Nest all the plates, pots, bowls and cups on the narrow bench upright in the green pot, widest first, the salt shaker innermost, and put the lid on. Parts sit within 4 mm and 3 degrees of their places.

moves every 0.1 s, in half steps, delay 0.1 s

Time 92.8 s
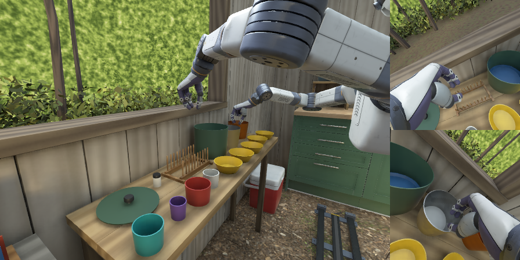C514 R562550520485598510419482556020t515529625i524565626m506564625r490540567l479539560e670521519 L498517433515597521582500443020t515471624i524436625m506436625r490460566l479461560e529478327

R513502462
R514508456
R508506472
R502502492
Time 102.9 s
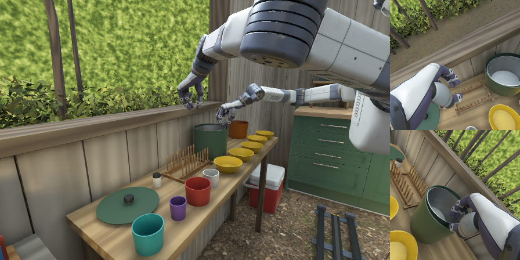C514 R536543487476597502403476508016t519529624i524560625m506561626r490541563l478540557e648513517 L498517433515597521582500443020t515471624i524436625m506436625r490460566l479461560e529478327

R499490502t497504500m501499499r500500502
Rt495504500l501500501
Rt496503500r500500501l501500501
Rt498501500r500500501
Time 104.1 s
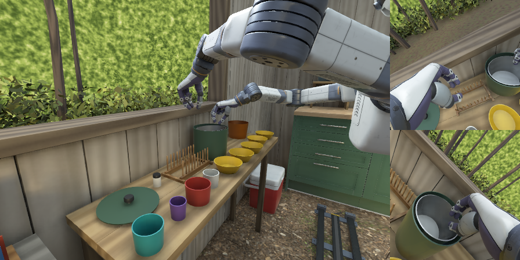C514 R526543488463592515414460531012t515533625i524560625m507560625r490541566l479540559e639518512 L498517433515597521582500443020t515471624i524436625m506436625r490460566l479461560e529478327

R446508503511540526500
R455516504510534523500
R467528503507524517500
R477538506504512509500e480522478
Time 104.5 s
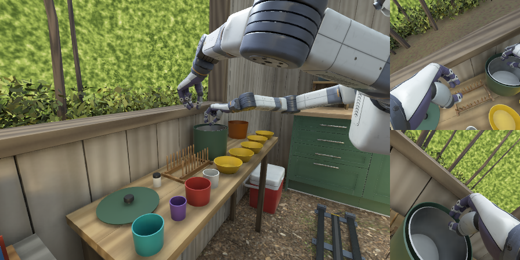C514 R516547490454584530431445547012t515533625i524560625m507560625r490541566l479540559e629526504 L498517433515597521582500443020t515471624i524436625m506436625r490460566l479461560e529478327

R486546509e491518486
R491550509e498518490
R492550507500500500500e500522491
R492540507e497516492
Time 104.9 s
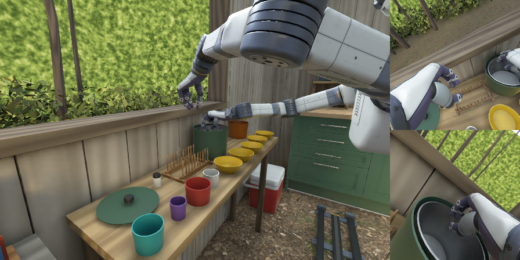C514 R514555491454583532432444548012t515533625i524560625m507560625r490541566l479540559e628530502 L498517433515597521582500443020t515471624i524436625m506436625r490460566l479461560e529478327

R491526509
R491512509
R491504509
R493500510
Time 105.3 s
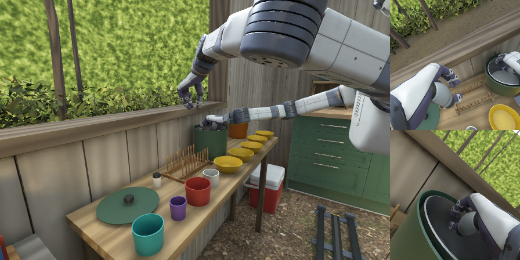C514 R512559493454583532432444548012t515533625i524560625m507560625r490541566l479540559e627531501 L498517433515597521582500443020t515471624i524436625m506436625r490460566l479461560e529478327

R493498510
R496496503
R505490494
R515482485
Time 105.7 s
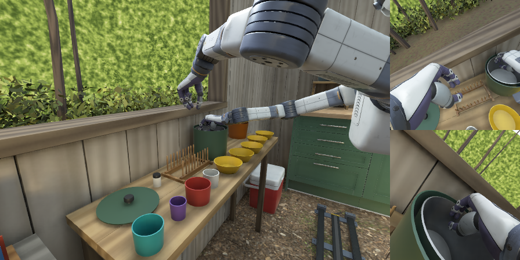C514 R511558493454583532432444548012t515533625i524560625m507560625r490541566l479540559e627531501 L498517433515597521582500443020t515471624i524436625m506436625r490460566l479461560e529478327

R518474482
R520462483
R518450482
R523444483497500496500e501470514
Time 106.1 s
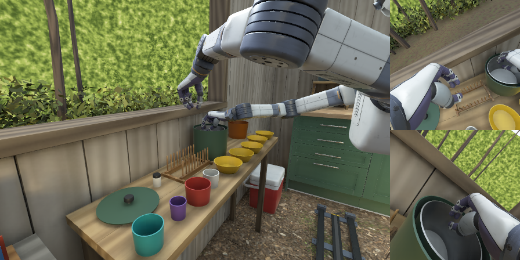C514 R516549489454583531432444548012t515533625i524560625m507560625r490541566l479540559e628529503 L498517433515597521582500443020t515471624i524436625m506436625r490460566l479461560e529478327

R532446483494500490500
R547454484487500482500
R559464483480500474500
R560474484479500471500
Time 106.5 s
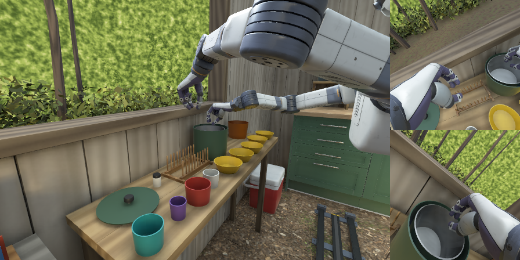C514 R524542486464590525427456552012t515533625i524560625m507560625r490541566l479540559e630522506 L498517433515597521582500443020t515471624i524436625m506436625r490460566l479461560e529478327

R545482488484500475500
R526492493490500485500
hold
R502500501
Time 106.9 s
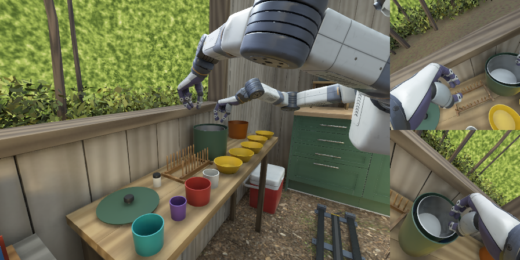C514 R531539484474595517422469555012t515533625i524560625m507560625r490541566l479540559e631520508 L498517433515597521582500443020t515471624i524436625m506436625r490460566l479461560e529478327

R500500500
hold
R502500501t500496500i500504500m500504501
R508496511e510490507
R518492525
R537488546499502497500
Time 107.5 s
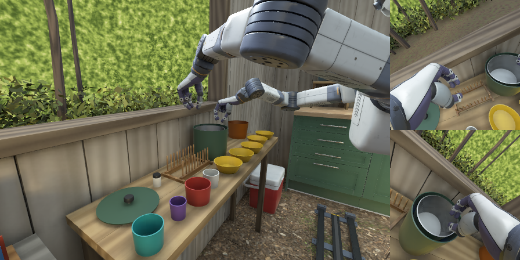C514 R532539486474595517422469555018t515530625i524563625m507563626r490541566l479540559e633518509 L498517433515597521582500443020t515471624i524436625m506436625r490460566l479461560e529478327

R553488566497502496500
R564498581497502496500
R567508587497502496500e589494533
R569518588496504495500e593494529
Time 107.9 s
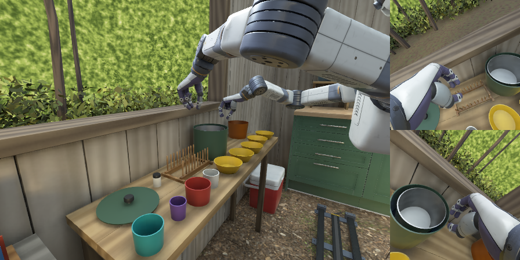C514 R543538500477596516422472556019t515529625i524564625m507564626r490541566l479540559e648518516 L498517433515597521582500443020t515471624i524436625m506436625r490460566l479461560e529478327

R568520590e594496523
R569522588497502496500e591494516
R569522588497502496500e587490512
R569522588497504496500
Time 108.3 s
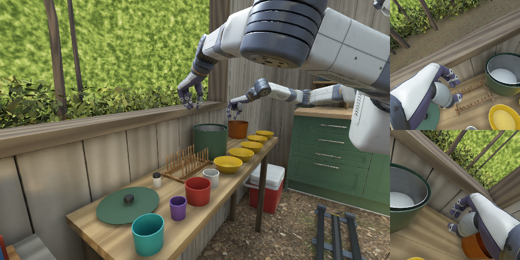C514 R557542518480597515423475558019t515529625i524564625m507564626r490541566l479540559e667516520 L498517433515597521582500443020t515471624i524436625m506436625r490460566l479461560e529478327

R570522586497504496500
R571522589497504496500
R569522588496504495500
R569520588
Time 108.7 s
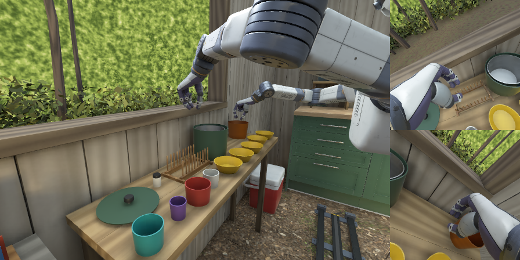C514 R573547538483598513424479561019t515529625i524564625m507564626r490541566l479540559e683514521 L498517433515597521582500443020t515471624i524436625m506436625r490460566l479461560e529478327

R569520588497502496500
R566520585497502496500
R562518580497504496500e539482494
R547512561
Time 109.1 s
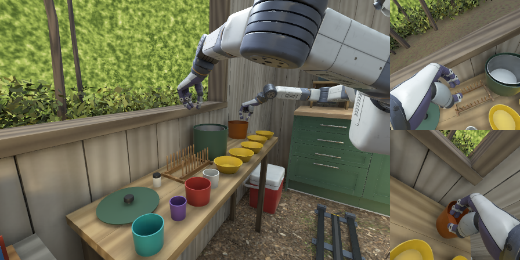C514 R584551554485598511424482562019t515529625i524564625m507564626r490541566l479540559e693512519 L498517433515597521582500443020t515471624i524436625m506436625r490460566l479461560e529478327

R531508539499502497500
R514506516
hold
hold
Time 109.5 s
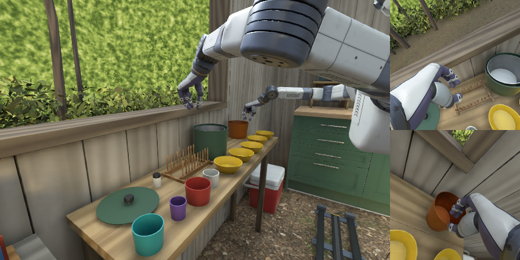C514 R590552561487599511425483563019t515529625i524564625m507564626r490541566l479540559e695511519 L498517433515597521582500443020t515471624i524436625m506436625r490460566l479461560e529478327

hold
R500506500
R500514500
R500530500
R500540500t500506500i500495500m500494500
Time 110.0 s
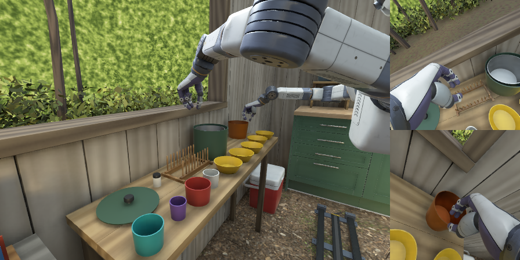C514 R590555561487599511425483563019t515529625i524564625m507564626r490541566l479540559e695511519 L498517433515597521582500443020t515471624i524436625m506436625r490460566l479461560e529478327

R501542498
R501534498t500506500i500494500m500494500
R501520498t500505500i500494500m500493500
R498508499t500505500i500494500m500494500
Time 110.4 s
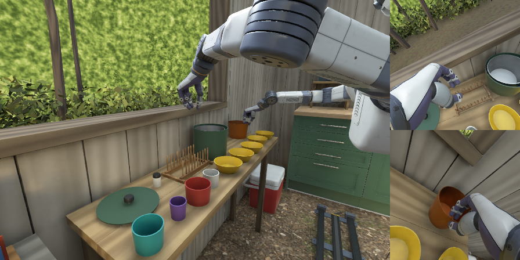C514 R590562561487599511425483564005t515536625i524557626m507556626r490541566l479540559e695513518 L498517433515597521582500443020t515471624i524436625m506436625r490460566l479461560e529478327

Rt500505500i500494500m499494499
R500500500t500502499i499498499m499497498
Rt502514495i498494497m499493496r500500499l500500499
Rt503526488i497489494m499487493r500500497l500500497
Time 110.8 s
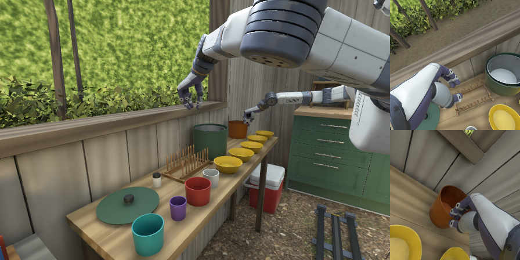C514 R590562561487599511425483563001t515537625i524554626m506553626r490541566l479540559e695513518 L498517433515597521582500443020t515471624i524436625m506436625r490460566l479461560e529478327

Rt505533483i496485493m499484491
R500496500501500503500r500500497l501501498
R501492498504500505500i497485493m499483490r500500497l501501498
R506484497509500509500i499484493m500483490l501501498
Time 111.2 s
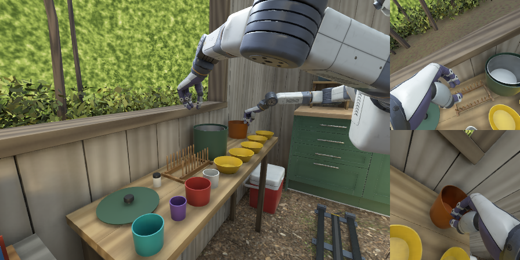C514 R590562561486598511425482563000t514541624i521553625m505553626r490540562l479540556e696513518 L498517433515597521582500443020t515471624i524436625m506436625r490460566l479461560e529478327

R510474494512500515500r500500497l500500498
R513466493517500520500
R511462492518500521500t503528486i495486493m499485491r500501497l500500498
R509466491516500517500t503529486m499483490l500501498
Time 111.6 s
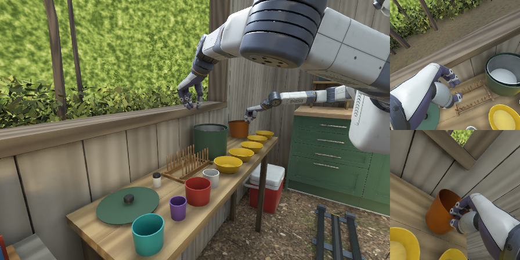C514 R592557560475595520427468561000t515541624i526553625m506554626r490540559l479540554e703511516 L498517433515597521582500443020t515471624i524436625m506436625r490460566l479461560e529478327

R504476493511500513500t504530485i494484493m498481489r500501498l500501498
R502488496507500508500t504529485r500501498
Ri497482492
hold
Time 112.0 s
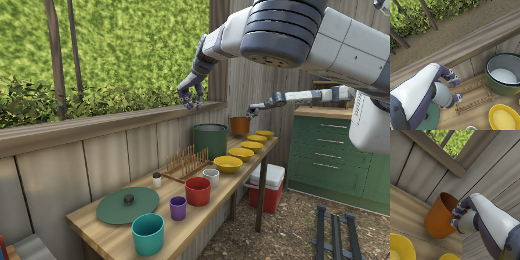C514 R592552559468591527430458559000t515542623i519555626m506552626r490542557l478542551e706510515 L498517433515597521582500443020t515471624i524436625m506436625r490460566l479461560e529478327

Rt503528485i500480490m499484490r500501499
hold
R501496498t501529485i497482491
R499490497i496484492
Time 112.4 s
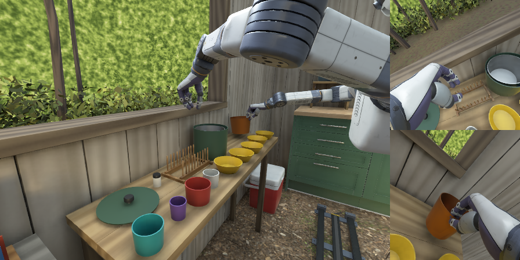C514 R592552559468591527431458558000t516541623i524553625m506553626r490543556l478542551e706510515 L498517433515597521582500443020t515471624i524436625m506436625r490460566l479461560e529478327

R497482492i494486493
R486468466502496501500i494487494m498480488
R477456436502494501500t503528486i498484493m498481488
R470448419500492500500t502528486i499481491
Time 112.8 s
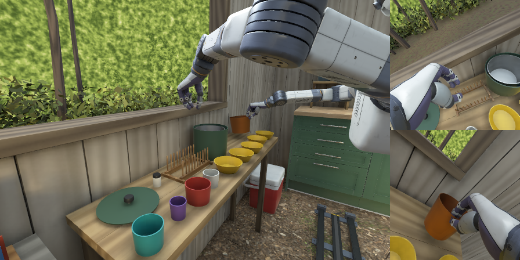C514 R591548555467591527430458557000t515542623i522555626m506552626r490543556l478542551e706509516 L498517433515597521582500443020t515471624i524436625m506436625r490460566l479461560e529478327

R470448416500494500500
R469448418500494500500
R466450419499492502500e469500511
R462450421500492500500t500528486i502481491m498485490e459502514
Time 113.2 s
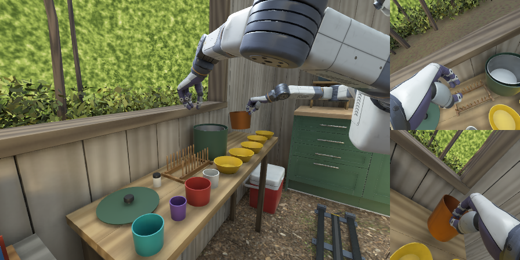C514 R584537538466591525427458554000t516542623i518554625m506551625r490543556l478542551e701510517 L498517433515597521582500443020t515471624i524436625m506436625r490460566l479461560e529478327

R459450420502494501500e449506516
R455450422502494501500
R452450423500494500500
R451452426500494500500t498528486i500482492m497483490
